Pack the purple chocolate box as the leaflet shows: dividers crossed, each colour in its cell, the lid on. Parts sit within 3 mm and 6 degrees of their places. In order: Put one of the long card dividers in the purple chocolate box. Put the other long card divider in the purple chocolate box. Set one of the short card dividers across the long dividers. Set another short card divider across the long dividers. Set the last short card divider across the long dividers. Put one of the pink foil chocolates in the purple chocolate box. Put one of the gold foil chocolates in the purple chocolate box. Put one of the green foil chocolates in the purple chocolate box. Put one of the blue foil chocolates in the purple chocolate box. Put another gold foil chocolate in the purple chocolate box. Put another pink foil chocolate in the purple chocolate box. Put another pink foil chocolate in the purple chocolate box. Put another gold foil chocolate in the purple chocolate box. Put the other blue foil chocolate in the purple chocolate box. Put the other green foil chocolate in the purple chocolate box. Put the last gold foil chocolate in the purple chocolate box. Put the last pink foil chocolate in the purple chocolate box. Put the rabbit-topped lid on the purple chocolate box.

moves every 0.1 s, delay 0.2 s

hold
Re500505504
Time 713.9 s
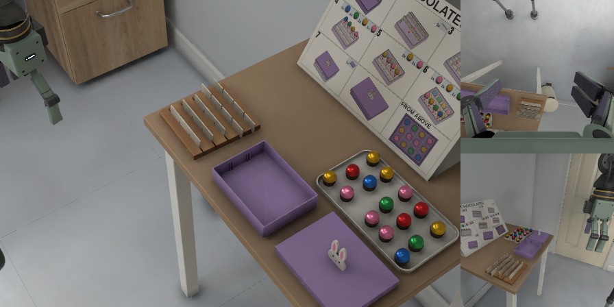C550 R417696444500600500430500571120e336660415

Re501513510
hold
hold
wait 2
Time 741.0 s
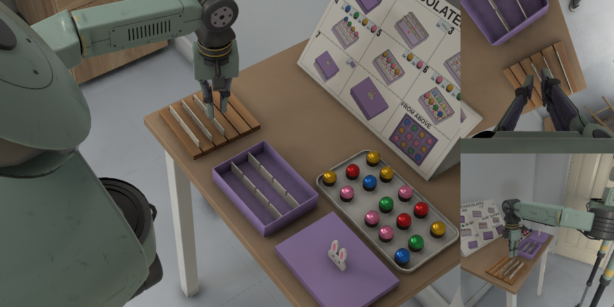C550 R491743488500600500401500486014e413678443

R493510512500482500500
R495509508500490500500
R497507504
R499504501
R500503500
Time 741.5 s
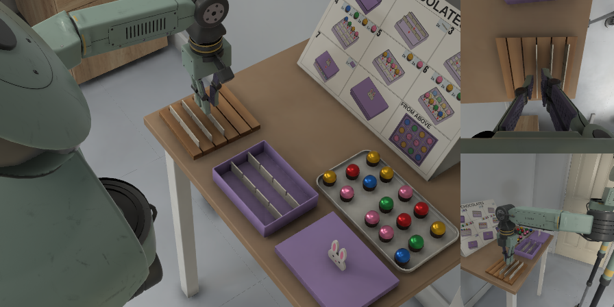C550 R487748496500600499415500447014e413679444

hold
hold
hold
R501506500
R501511500
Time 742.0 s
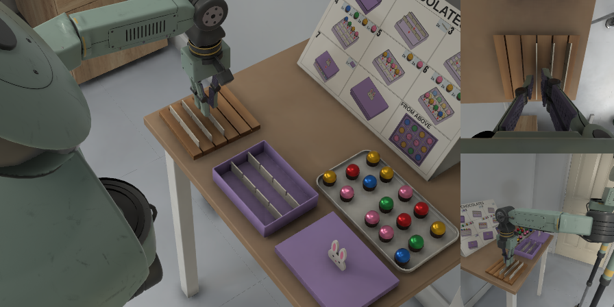C550 R487750496500600500415500447014e413680444

R501512500
R500509500
R500506500
R500503500
hold
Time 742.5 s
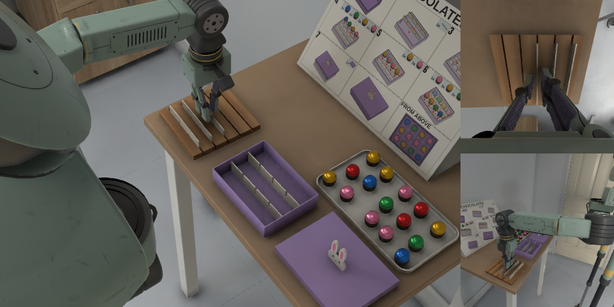C550 R487754496500600500415500447014e413682445

hold
hold
R500500500500500500486
hold
hold
hold
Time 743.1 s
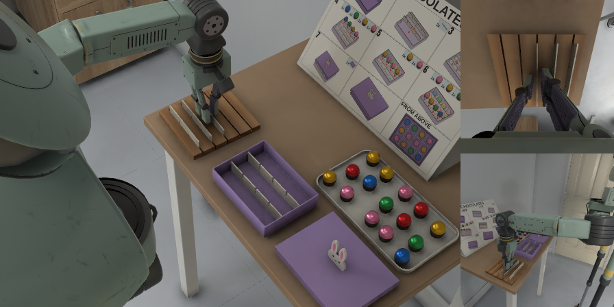C550 R487755496500600500415500447012e413683445

hold
hold
hold
hold
R500495500
R500488500
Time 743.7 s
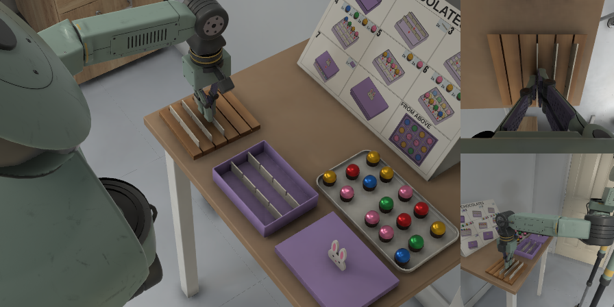C550 R487755496500600500415500447001e413683445

R502479496500506500500
R505471490500515500500
R510473483500523500500
R514482477500529500500
R517491472500533500500
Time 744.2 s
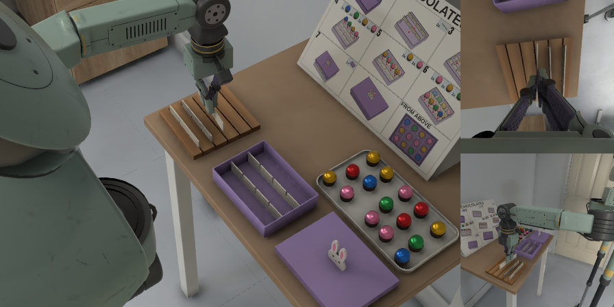C550 R488745493500600500408500460001e413679444

R517497470500534500500
R518499469499534500500
R518500470499533500500
R519500470499533500500
R518501470500533500500
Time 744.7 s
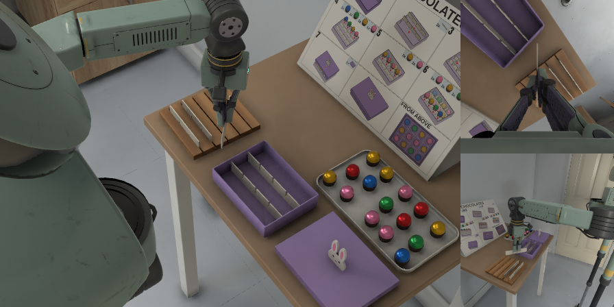C550 R497741478500600500402500520001e413677443

R518501469500534500500
R518503470499533500500
R516506474499528500500
R511509482500519500500
R506509489500511500500
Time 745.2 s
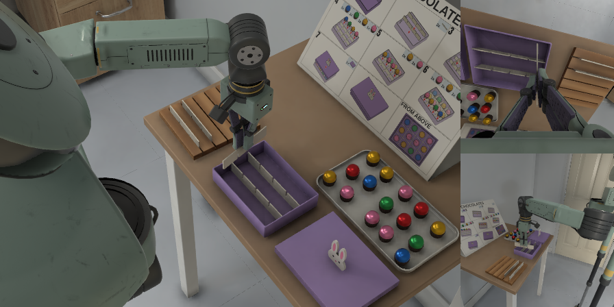C550 R506742461500600500432500573001e417679446

R502507496
R501505499
R500503500
R500502500
hold
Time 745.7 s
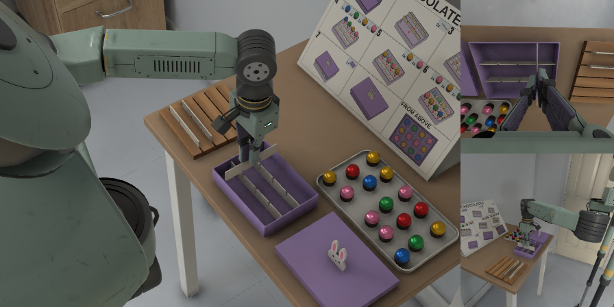C550 R509746457500600500442500582001e419682448

hold
hold
R500501500502500497500
R500502500503500495500
R499503499
R498505499
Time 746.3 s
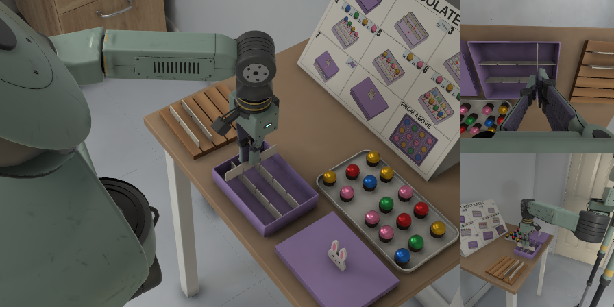C550 R509747457501600501442500582001e418682447

R500506500499500502500
R502505501497500504500
R502507501497500504500
R501509501
R500509500
